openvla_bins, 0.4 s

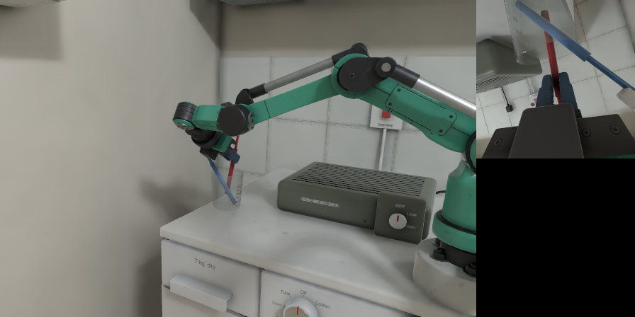R -15 -5 804, 43 40 81, -78 -27 56, 9. Camera 287, 3 -98 -22

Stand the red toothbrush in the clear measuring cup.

127 137 130 128 128 128 94
